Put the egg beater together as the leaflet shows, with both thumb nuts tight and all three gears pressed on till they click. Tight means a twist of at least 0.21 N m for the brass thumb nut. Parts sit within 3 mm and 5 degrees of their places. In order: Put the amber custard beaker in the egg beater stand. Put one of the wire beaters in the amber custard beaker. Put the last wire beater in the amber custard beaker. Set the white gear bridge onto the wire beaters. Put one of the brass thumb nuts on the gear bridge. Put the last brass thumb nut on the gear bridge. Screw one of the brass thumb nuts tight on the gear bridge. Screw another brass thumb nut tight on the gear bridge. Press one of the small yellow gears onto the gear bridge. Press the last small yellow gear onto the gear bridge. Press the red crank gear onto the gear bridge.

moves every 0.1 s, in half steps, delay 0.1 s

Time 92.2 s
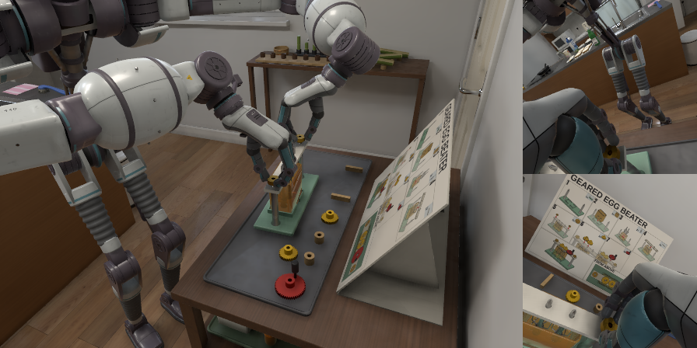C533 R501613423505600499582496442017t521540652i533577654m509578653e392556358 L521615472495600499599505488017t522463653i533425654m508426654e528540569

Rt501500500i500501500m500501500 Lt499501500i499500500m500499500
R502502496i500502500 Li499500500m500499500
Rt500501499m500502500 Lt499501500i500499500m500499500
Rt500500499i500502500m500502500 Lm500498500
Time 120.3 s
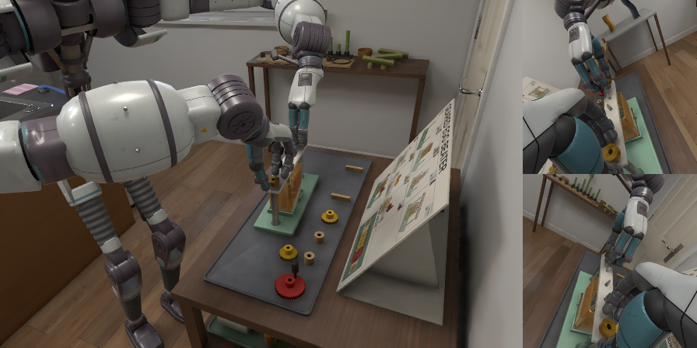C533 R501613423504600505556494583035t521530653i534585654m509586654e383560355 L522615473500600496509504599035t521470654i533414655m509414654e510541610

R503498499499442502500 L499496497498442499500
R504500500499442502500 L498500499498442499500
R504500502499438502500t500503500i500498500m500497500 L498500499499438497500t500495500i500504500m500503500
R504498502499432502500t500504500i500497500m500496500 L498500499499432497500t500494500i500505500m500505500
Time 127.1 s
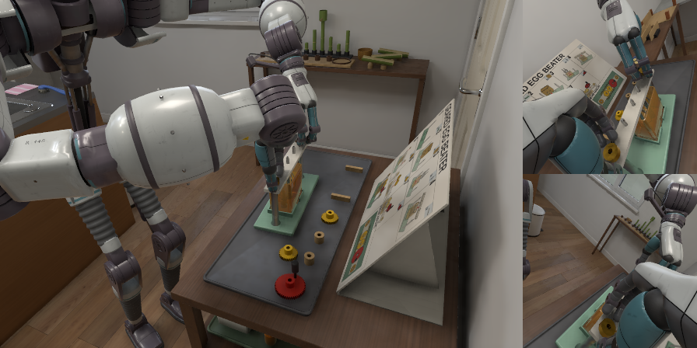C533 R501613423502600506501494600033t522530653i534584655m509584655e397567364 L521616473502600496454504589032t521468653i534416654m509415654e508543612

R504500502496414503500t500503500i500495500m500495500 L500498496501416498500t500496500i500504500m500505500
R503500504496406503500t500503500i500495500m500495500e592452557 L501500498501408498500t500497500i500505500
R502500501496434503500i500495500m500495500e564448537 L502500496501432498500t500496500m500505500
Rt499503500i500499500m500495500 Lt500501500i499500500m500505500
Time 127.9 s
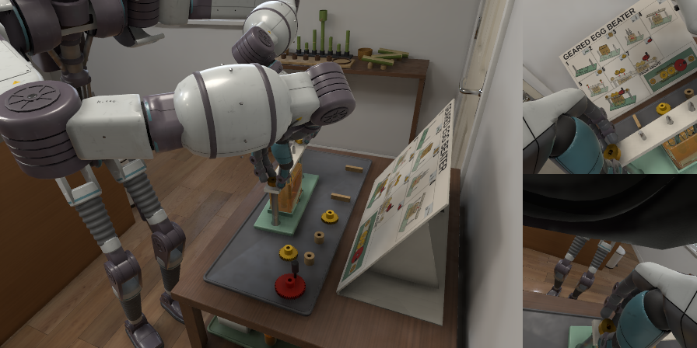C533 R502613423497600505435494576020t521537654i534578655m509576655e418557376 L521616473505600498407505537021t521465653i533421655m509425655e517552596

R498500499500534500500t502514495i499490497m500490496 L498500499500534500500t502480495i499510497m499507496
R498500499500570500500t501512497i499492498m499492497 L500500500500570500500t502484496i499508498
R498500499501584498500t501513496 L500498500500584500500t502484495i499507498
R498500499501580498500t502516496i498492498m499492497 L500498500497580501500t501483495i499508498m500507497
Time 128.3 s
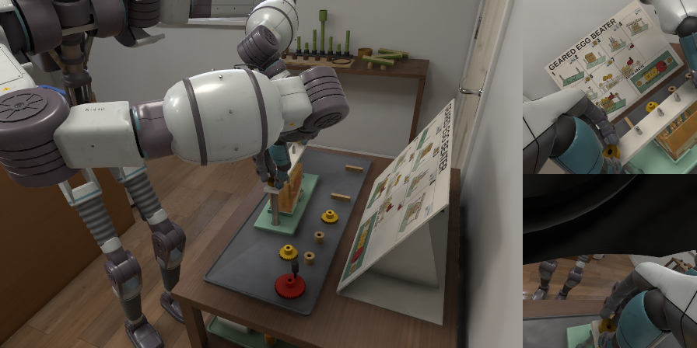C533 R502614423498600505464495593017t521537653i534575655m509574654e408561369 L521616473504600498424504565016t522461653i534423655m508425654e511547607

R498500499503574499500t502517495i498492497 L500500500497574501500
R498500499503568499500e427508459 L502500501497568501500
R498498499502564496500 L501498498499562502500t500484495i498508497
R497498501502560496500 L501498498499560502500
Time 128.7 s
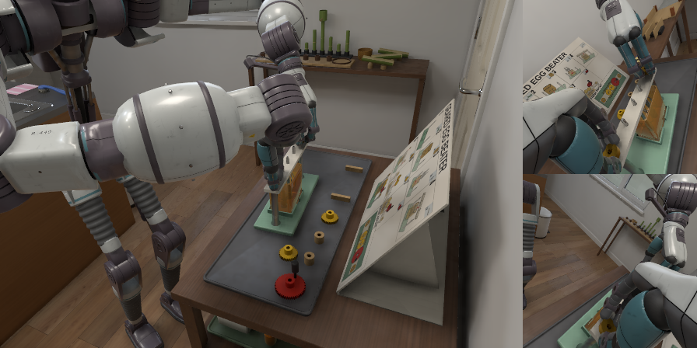C533 R502613423500600505509495599016t521537653i534575655m508573654e396563362 L521616473503600496462504592016t522461653i534424655m508425654e508544612

R497498501503560499500e441494470 L501500498499560502500
R497498501503560499500 L503498499499560502500e512496484
R497498501501562498500 L502498501499560502500
R497498501501562498500 L501498498500560500500
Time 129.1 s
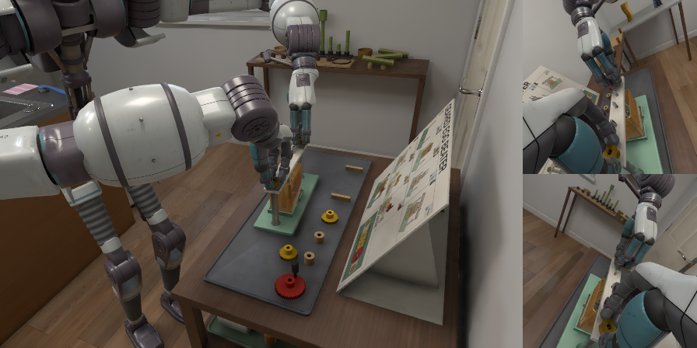C533 R502613423502600505551495586016t521537653i534575654m508573654e385561356 L522616473500600495505505600016t521461653i534424654m508425654e509544611

R497498501501562498500e463470480 L501498498500562500500
R497500501501562498500e473460483 L501498498502564501500
R496500503499562497500 L501498498502564501500
R496500503499564497500 L499498497502564501500
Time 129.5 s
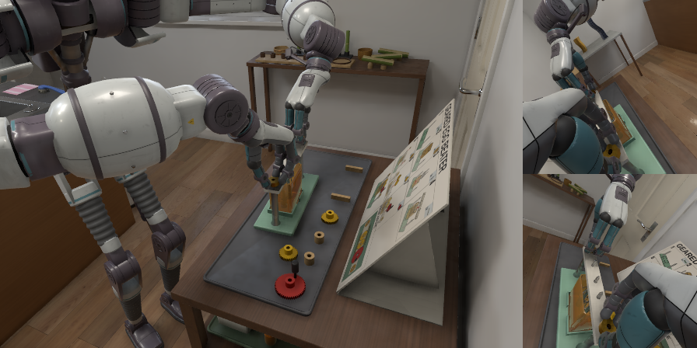C533 R502613423504600503586495550016t521538653i534575654m508574654e377554352 L522616473498600495552505585016t522461653i534424654m508425654e515547601

R496500503500568500500 L499498497502568501500
R498500504500570500500 L499498497502572501500e534518423
R498500504498576499500 L499498497503576499500
R498498504498586499500e546530524 L498498499503586499500
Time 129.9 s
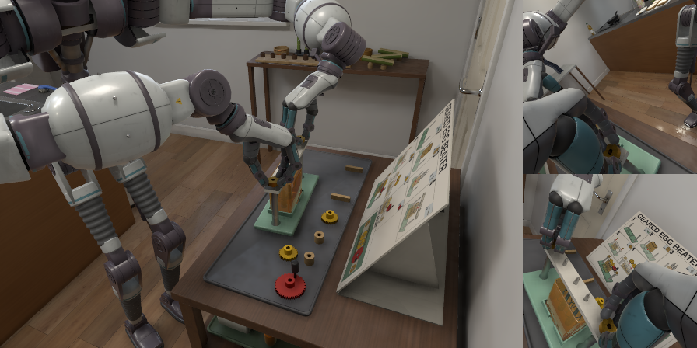C533 R501614423504600501599495509016t521538653i534575654m508574655e378557353 L522616472496600496583506555016t522461653i534424654m508425654e520550591

R500500504498594499500 L499498497504594500500e534510396
R500498504498596499500 L499498497505596498500t498484495m500506497e533496394
R501498503496592500500t502514496i499493498m500493497 L498498499504594497500t498486496i499507498m500505498
R501498503496562500500t501506499i499497499m500497499e568516539 L498498499504564497500t499494498i499503499m500502499
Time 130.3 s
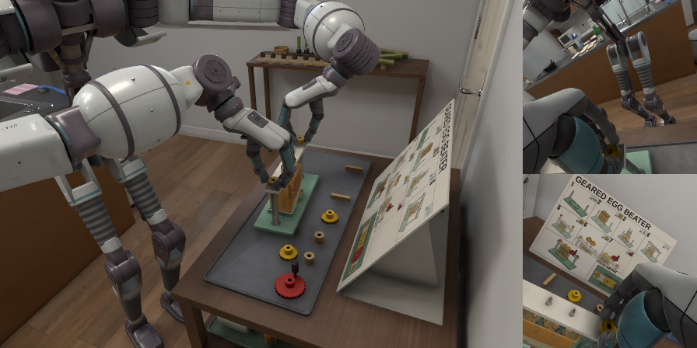C533 R501614423505600499580496440016t521538653i534576654m508574654e393566361 L522616472495600499599505486016t522461653i534424654m508425654e527552568

Rt499500500i500501500m500501500 Lt501500500i500499500m499500500
Rt501500500 Lt500501500m500499500
Rt501500500i500501500m500501500 Lt500501500
Rt501499500i500501500m500501500 Li500499500m501499500
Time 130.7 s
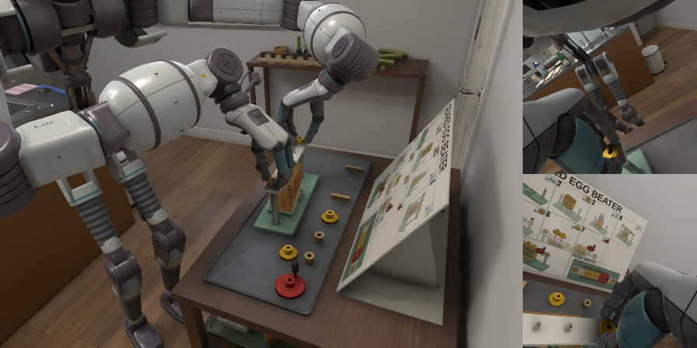C533 R501614423504600497567495426020t521536653i534577655m508575655e397566363 L521616472495600500594505467019t522463653i534422654m508424654e528552564

Rt500498500i500502500m500502500 Lt500501500i500498500m500498500
Rt500494500i500507500m500507500 Lt500505500i500493500m500492500
Rt500493500i500508500m500512499 Lt499508500i499492500m500489500
Rt500495500m500508500 Lt499505500i500495500m500493500
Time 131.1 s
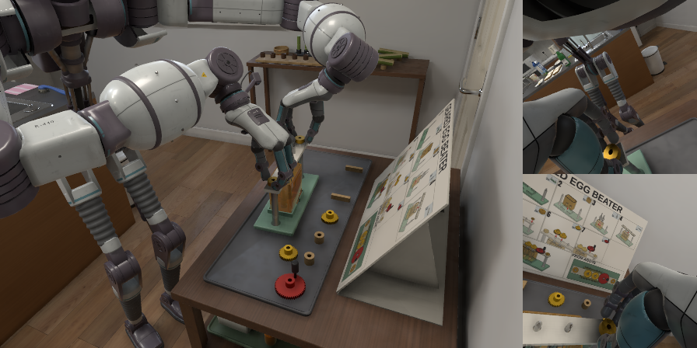C533 R501613423504600497567495426025t521534653i534580655m508578655e397566364 L521616472495600501594505467024t522465653i534420654m508421654e528552564

Rt500499500 L500498500i500498500
R500500500500478500500 L502498501500478500500
R498500499500438500500 L502498501500438500500m501500500e489492557
R496498500500410500500i499500500m501499500 L500500504500408500500
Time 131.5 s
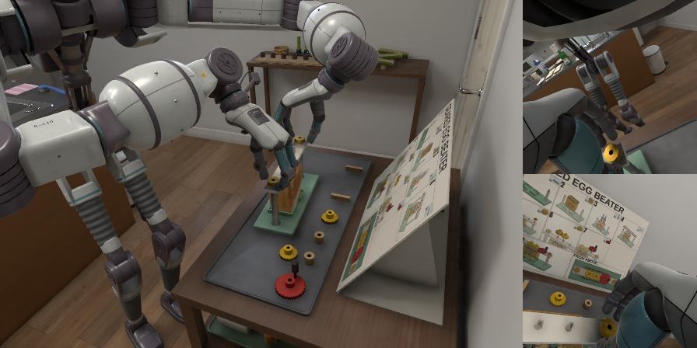C533 R501614423504600497571495430036t521530653i534586655m508586655e396565363 L521616472496600501596505472036t521470653i534414654m508414654e528552565

R494494499503400499500e411464454 L498498504500400500500
R496498498503404499500 L497498505499404502500
R500498496503416499500 L501498503497416501500
R500502496504426500500e467460480 L501502503496426500500e467482584
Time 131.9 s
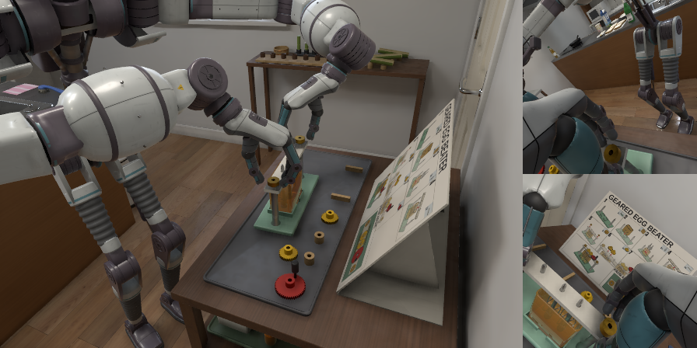C533 R501613423505600498599495490036t521530653i533586655m509586655e381558354 L522615472496600500592503538036t521470653i534414654m509414654e523550584

R503498495504432500500e483450485 L499500502496432500500
R503496495504434500500 L498498504497434501500
R501498498504438500500 L496498503497436501500
R501500498503440499500 L497500501496438500500
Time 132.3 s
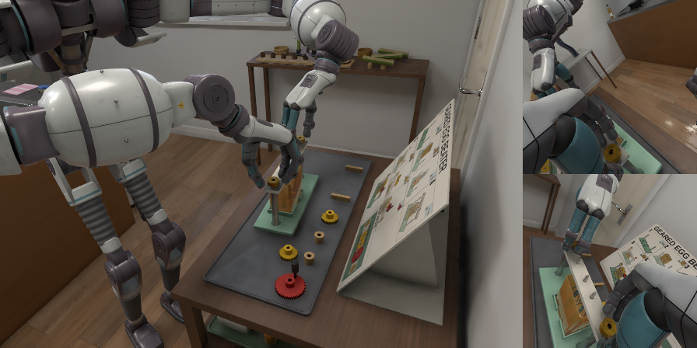C533 R501613423504600501591496540036t521530653i533586655m509585655e377550351 L522615473497600498562503579036t521470653i534414654m509414654e516546598

R503498499503438499500 L497500501496438500500
R504498500502438501500e526556519 L499500502498438499500
R504500500502438501500e535584530 L499500502498438499500
R502502501502438501500e543582536 L497500501498440499500
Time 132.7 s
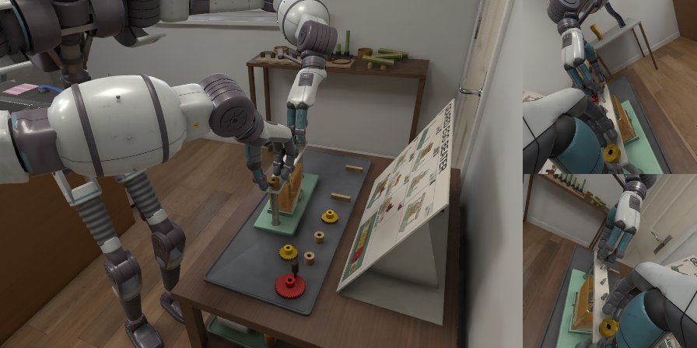C533 R501613423505600503565494576036t521530653i533586655m509585655e381555353 L522615473499600496521504598036t521470653i534414654m509414654e511543608

R501500498501438503500 L496500500498440499500
R502500501499440502500 L496500500498440499500
R502500501499440502500i500499500m500499500 L497500501498440499500
R502500501499436502500t500504500i500496500m500495500 L498500499500436500500t500496500i500503500m500504500
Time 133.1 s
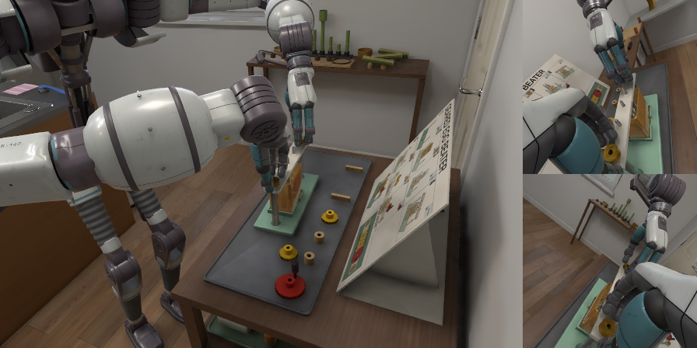C533 R501613422503600506526494596036t521530653i533586655m509585655e390566360 L521615473501600496477504597036t521470653i534414654m509414654e508542613

R504500500499430502500t500505500i500495500m500494500 L497500496501432498500t500495500i500505500m500505500
R504500500499426502500i500495500m500494500e581482545 L499500497499426497500t500495500m500505500
R504502502497418501500t500504500i500495500m500494500 L499502497499418497500t500496500i500505500m500505500e531540444
R501500503497406501500t500504500i500495500m500494500e591454556 L499500497501406498500t500496500i500505500m500505500
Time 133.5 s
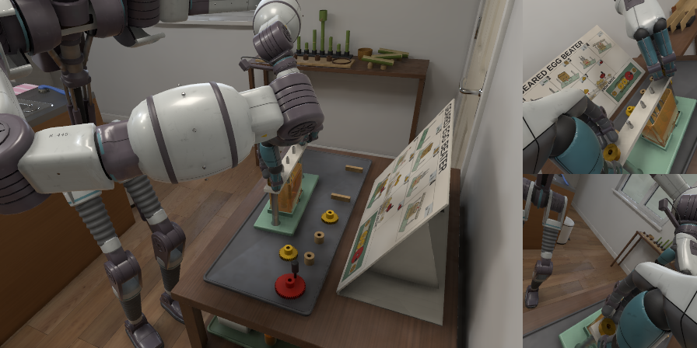C533 R502613423501600507477493597026t521534653i533581655m509580655e404565368 L521616473502600496434504575027t522466653i534418654m509419654e510545609

R501500503496426503500t500504500i500494500m500499499e572446545 L499500497501426498500t500496500i500505500m500505500
R502496501496466503500t500499500i500494500 L501498498502466496500t500496500i500505500m499500500
Rt500503499i500496498m499496498 Lt500500499i500505500
R498500499499502502500t501510497i499493497m499492498 L498500499503502499500t500497499i500501500m500501500
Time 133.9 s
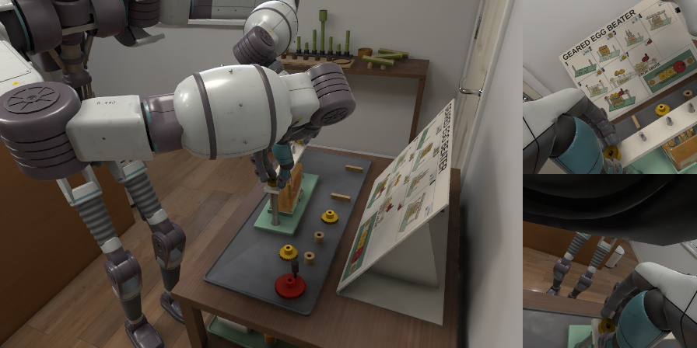C533 R502614424498600506435494576021t521536653i534578656m509577654e417558376 L521616472504600497407505536020t521464654i534424655m509423655e516552597

R501500498t502516496i499493497m499491498 Lt500491498i499504499m500506499
R501500498500504500500t502513497i499495499m500495499 L500502500503504499500t501486497i498506498m500508498
R501500498498528499500m500495498 L500502500501528498500i498506498
R498500499500564500500 L500502500500564500500t501486496m500506497
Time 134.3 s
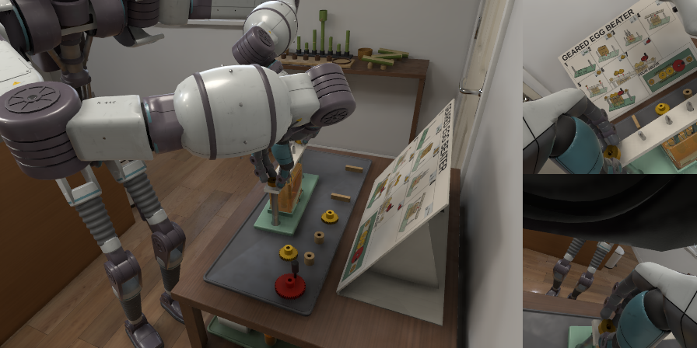C533 R502613423497600505436494577017t521538653i534576654m509574654e417558376 L521616472504600498408505538018t521462653i534425655m509424655e516552597

R498500499500582500500t502512497i498493498m500493497 L499500502499582502500t501485495i499507497
R498500499503580499500t502514496i498492497 L501500503497580501500t501483495i499508497m500507497
R498500499503574499500t502516495m499492497 L502500501497576501500i499509497m499509497
R498500499503570499500i499492497m499492497e426508456 L502500501497570501500
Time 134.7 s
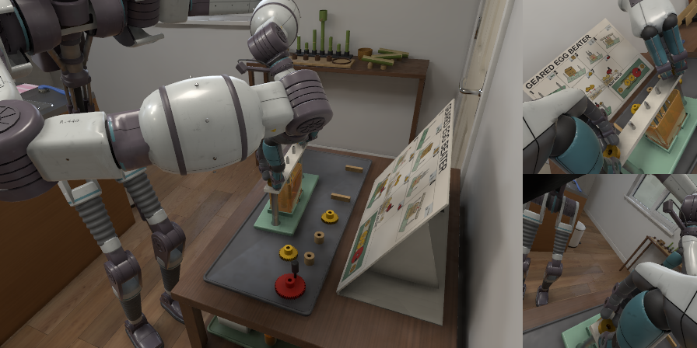C533 R502613423500600505488495599017t521538653i534576655m509574654e401563365 L521616473503600497443504582017t521461653i534425654m509423654e509545611

R497500501501566498500 L502500501497564501500
R497500501501562498500 L502500501499560502500
R497500501501560498500 L503500499499560502500
R497500501501560498500e443488471 L503500499499560502500
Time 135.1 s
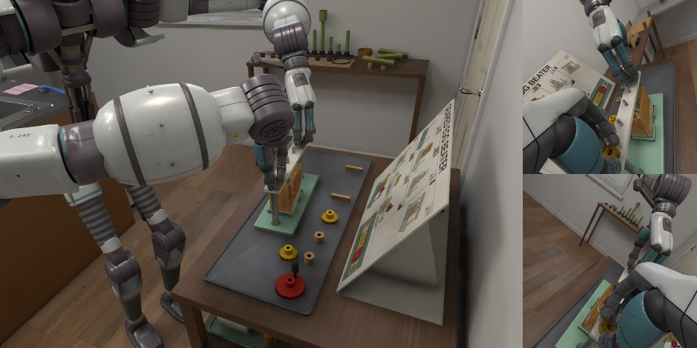C533 R502613423502600504534495594016t521538653i534576654m508574654e388563358 L521616473502600496486504599016t522461653i534425654m508424655e508544612

R497500501502560496500 L503500499499560502500
R497500501504562497500 L503500499499562502500
R497500501503562499500e461472479 L501500498499562502500e524508463
R496500503501562498500e473456483 L501500498499562502500
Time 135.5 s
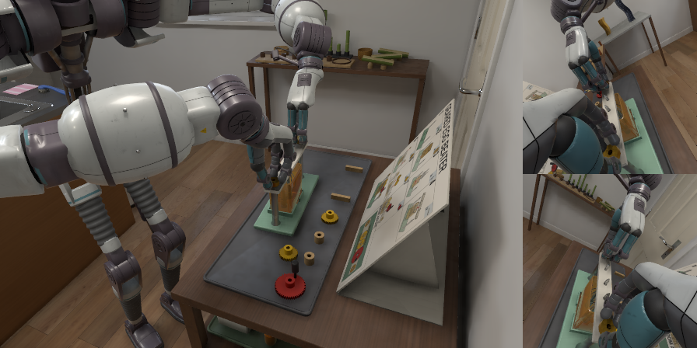C533 R502613423504600504567495574016t521538653i534576654m508574654e381560354 L522616473500600495524505597016t522461653i534425654m508424655e510546608

R496500503498562499500 L501498498501564503500
R496500503500564500500 L501500498502564501500
R498500504501568498500 L501500498502566501500
R498500504501570498500 L501498498502570501500
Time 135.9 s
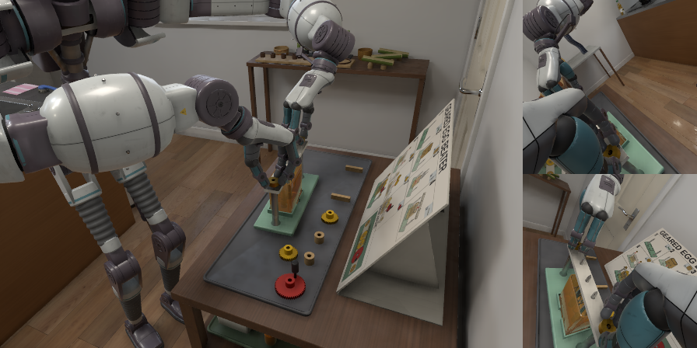C533 R502613423504600502593495536016t521538653i534576654m508574654e377554352 L522616473497600495565505576016t522461653i534425654m508424655e516548599

R498500504498574499500e523526513 L501500498503574499500
R500500504498584499500 L502500496503584499500
R500500504498592499500e564530533 L499500497503594499500e534514396
R500500504498596499500 L499500497503596499500e532500396
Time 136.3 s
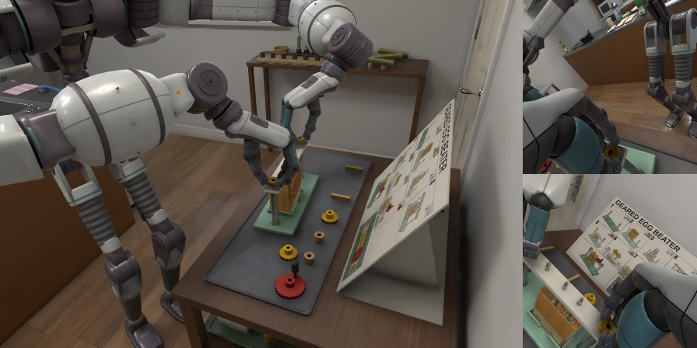C533 R501613422505600500598495482016t521538653i534576654m508574654e381560354 L522616472496600497595505531016t522461653i534425654m508424655e522553583

R501500503497596501500t502515496 L499500497503594499500m500507497
R501498503497570501500t501507498i499496499m500496498e575520542 L499498497505570498500t500492498i499504499m500503498
Rt500501500i500501500m500501500 L499498497505532498500t499500500i500499500m500500501e509496462
Rt500500499 Lt500501500m500499500
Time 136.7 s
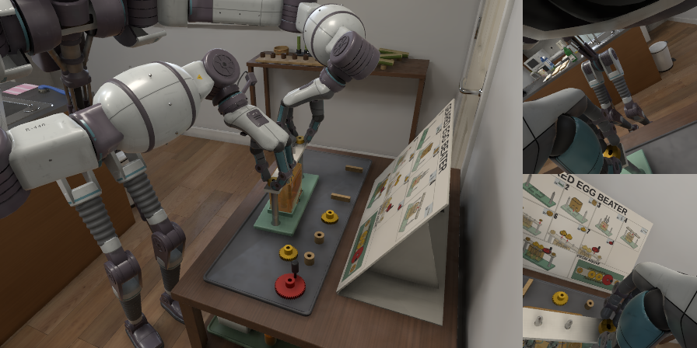C533 R501614423505600499569496428017t521537653i534576654m508573654e396566363 L521616472495600500595505469016t522462653i534425654m508424655e527554566

R501498503497500501500t501500500i500501500m500501500
Ri500501500m500501500 Lt500501499i500500499m500499499
Rt500499500i500502500m500502500 Lt500501500i500498500m500498500
Rt500495500i500506500m500506500 Lt500504500i500493500m500493500
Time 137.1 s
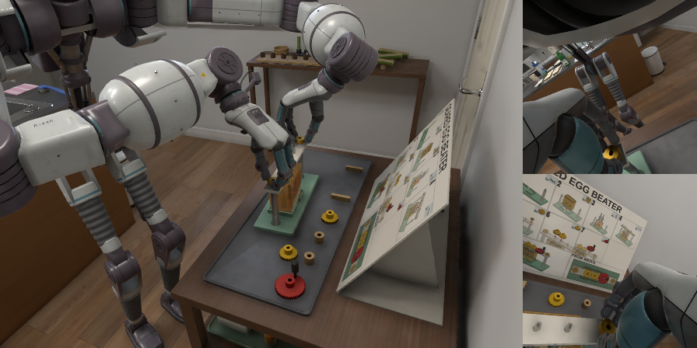C533 R501613423504600497567495426020t521536653i534578654m508576654e397565364 L521616472495600502594505467020t522464653i534424654m508423655e528553564

Rt500492500i500507500m500512500 Lt499507500i500489500m500491500
Rm500510500 Lt499505500i499493500m500493500
Rt500498500m500505500 Lm501497500
R498500499500496500500t500501500m501500500 L500500500500496500500
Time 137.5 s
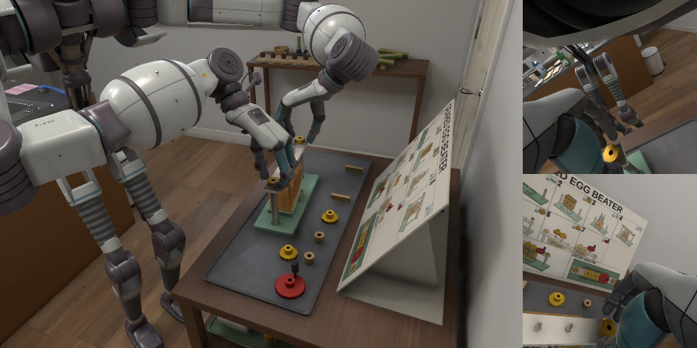C533 R501613423504600497567495426036t521529653i534584654m508586654e397565364 L521616472495600502594505467035t521470653i534414654m508414655e528553564

R498500499500464500500 L502500501500468500500
R497500501500424500500 L502500501500434500500
R496498500500402500500e411468449 L501500503500416500500e480492584
R495496497503400499500 L498500504497414501500
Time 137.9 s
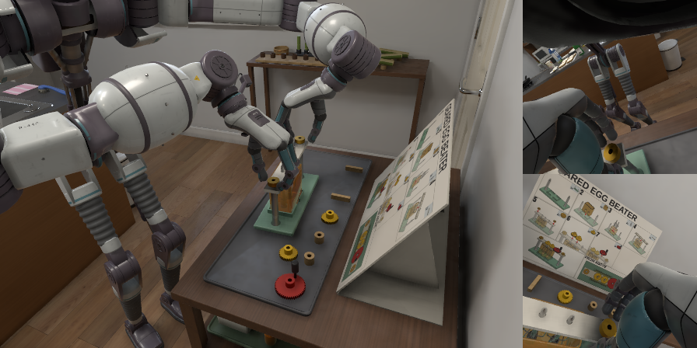C533 R501614423504600497589495454035t521530653i534585654m509586654e386562357 L522616472495600501600505497036t521470653i533414654m509414655e525553574

R497496496504410497500e434464466 L500498504497422501500
R500500496505420498500 L500500504497432501500
R502500496504428500500e476452484 L501500503497436501500
R503500495504432500500 L499500502497440501500
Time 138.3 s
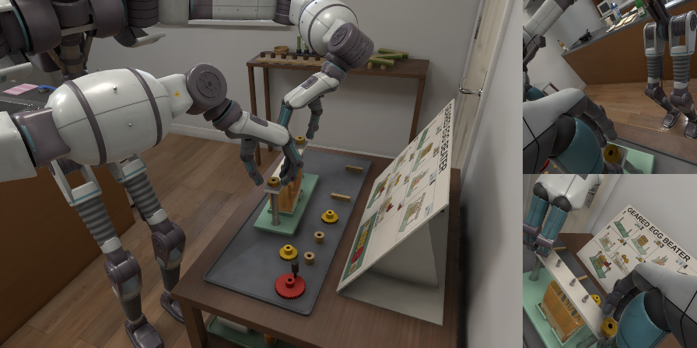C533 R501613423505600499599495510035t521530653i534585654m509586654e378556352 L522615473496600499590504544036t521470653i533414654m509414655e522551586

R502496496503436499500 L499500502497444501500
R501500498503438499500 L497502501497446501500
R503498499503438499500 L499500502498446499500
R503498499504436502500e530508512 L499498502498444499500
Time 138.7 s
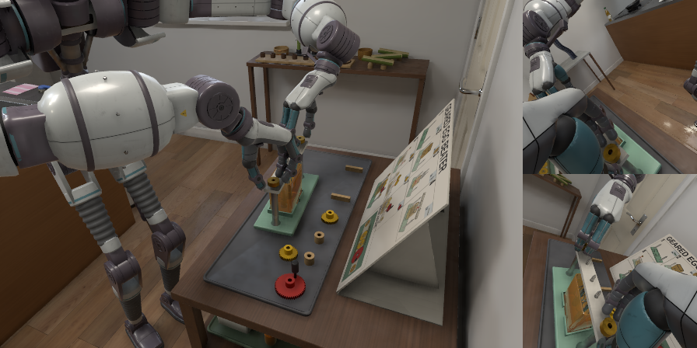C533 R501613423505600502584495554035t521530653i534585654m509586654e378550352 L522616473497600497564504577036t521470653i533414654m509414655e516548598

R503500499502434501500 L497500501498444499500
R503498499502434501500 L497500501498444499500
R502502501501432503500e556524527 L497502501498442499500
R503500499499430502500 L497500501498440499500
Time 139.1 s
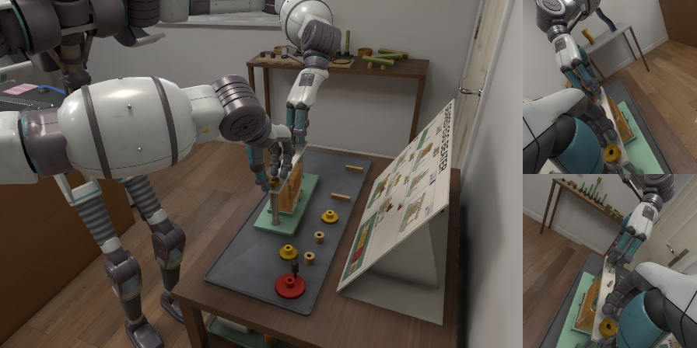C533 R501613423504600505550494586035t521530653i534585654m509586654e384554355 L522615473499600497529503596036t521470653i533414654m509414655e511545607

R504500502499430502500 L497500501496440498500
R504500502501430503500e573504541 L497500501498440499500
R502500501499430502500 L496500500498440499500
R503500499499430502500 L498500499498440499500
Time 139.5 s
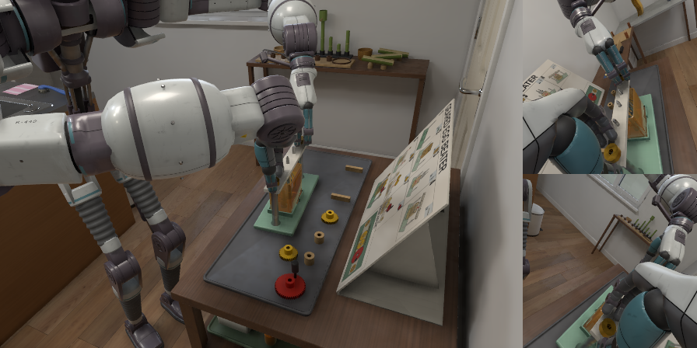C533 R501613423502600506502493600035t521530653i534585654m509586654e398557362 L522616473500600496486504599036t521470653i533414654m509414655e508543612

R502502501498424504500e582488552 L496500498498436499500
R504500502496418503500t500499500 L496500498499430497500t500499500i500499500m500501500
R503500504497438501500i499501500 L499500497499446497500
R500504504497470501500t500505500i499498500m499498500 L501504498499474497500t501495499i500501500m500502499
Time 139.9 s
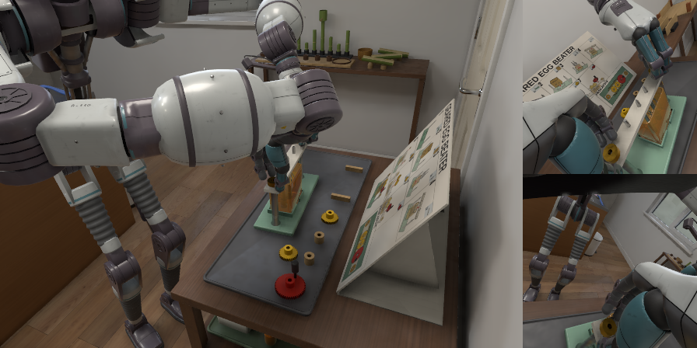C533 R501613423499600506449494586035t521530653i534585654m509586654e413555371 L521616473502600496443504582036t521470653i533414654m509414655e509545611

Rt500501500i500499500 L501504498t500499500i500501500m500502500
Rt500502500m500499500 Lt500499500i501500500m500501500
R500500500499500502500t501508499i500496500m500496499 Lt500494499i500502499m500503499
Rt500500501i500499500m500499500 Lt500500501i500501500m500501500
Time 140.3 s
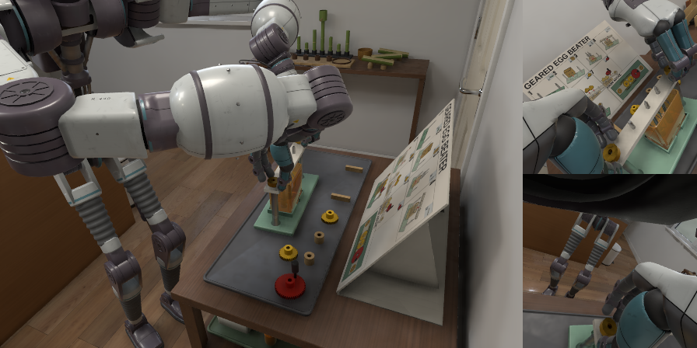C533 R501614423498600505439495579032t521532653i534584654m509584654e416555374 L521616473503600496434505575032t521468653i534414654m509416654e510547609

Rt500502500i500496500m500496500 Lt500498500i500503500m500503500
Rt500497500i500496500m500496500 Lt500498501i500502501m500504501
Rt500498500m500496500 Lt500496500i500503500
Ri500496500m500496500 Lt500496500i500504500m500505500
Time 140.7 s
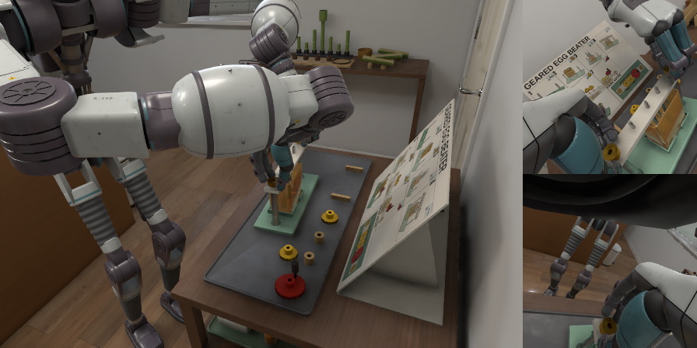C533 R502614423498600505439494579025t522534653i534580654m509580654e417555375 L521616473503600496434505575027t522465653i534417654m509419654e510547609

Ri500495500m500496500 Lt500501500i500505500m500505500
Rm500496500 Lm500505500
Ri500501500m500496500 Li500504500m500500499
Rt500506499i499497499m500499499 Li500505500m500499499
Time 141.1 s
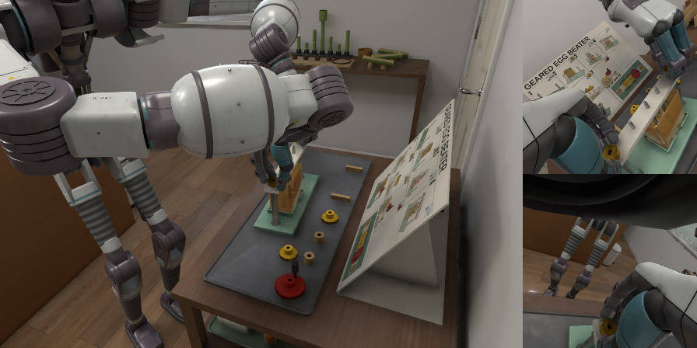C533 R501614423498600505439494579023t521532653i534576655m509576654e417555375 L521616473504600496434505575022t521465653i534422655m509424655e510547609

Rt501517496i498492497m500494497 Lt501491498i499503499m499506498
Rt503527492i498486496m499489495 Lt502480494i498508497m499512496
Rt503530489i498483494m499486493 Lt503474492i498511496m499514495
Lt502477493m499512495
